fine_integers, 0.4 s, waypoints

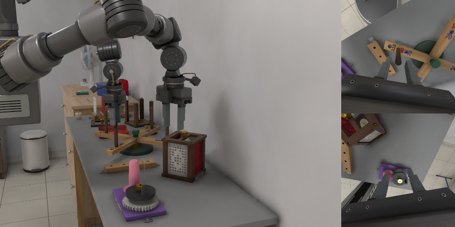R 527 -323 250, 0 0 -100, 46 -89 0, 48. L 416 72 175, 1 0 -100, 61 79 0, 36. Base. Camera 158 -1359 541, 32 92 -23, 94 -33 0
52734,-32345,24995,30510,7469,-64,4829,41557,7215,17520,10097,29681,9,3583,0,0,0

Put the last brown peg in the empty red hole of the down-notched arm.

52716,-32350,25011,30509,7468,-57,4829,38825,5246,25721,10108,29707,33,3583,2,0,-2
